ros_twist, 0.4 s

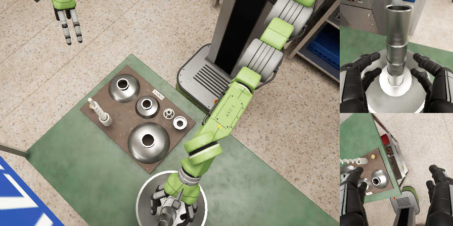R 630 -350 254, 34 14 -93, -33 -91 -26, 126, tips 18 -74 147, 18 74 147, -18 74 147, -18 -74 147. L 847 325 229, 68 18 -71, 25 -97 0, 65, tips 19 41 147, 18 -40 147, -18 -40 147, -18 40 147. Base. Camera 816 293 1033, -23 -20 -95, -67 74 1

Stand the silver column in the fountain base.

right_twist: {linear: {x: 0.000, y: 0.000, z: 0.000}, angular: {x: 0.00, y: 0.00, z: 0.00}}
right_gripper: {position: 0.126}
right_thumb: {thumb_x: 0.000, thumb_y: 0.000, thumb_z: 0.000}
right_index: {index_x: 0.000, index_y: 0.000, index_z: 0.000}
right_middle: {middle_x: 0.000, middle_y: 0.000, middle_z: 0.000}
right_ring: {ring_x: 0.000, ring_y: 0.000, ring_z: 0.000}
left_twist: {linear: {x: 0.026, y: 0.008, z: -0.017}, angular: {x: 0.00, y: 0.00, z: 0.00}}
left_gripper: {position: 0.065}
left_thumb: {thumb_x: 0.000, thumb_y: 0.000, thumb_z: 0.000}
left_index: {index_x: 0.000, index_y: 0.000, index_z: 0.000}
left_middle: {middle_x: 0.000, middle_y: 0.000, middle_z: 0.000}
left_ring: {ring_x: 0.000, ring_y: 0.000, ring_z: 0.000}
cmd_vel: {linear: {x: 0.000, y: 0.000}, angular: {z: 0.000}}
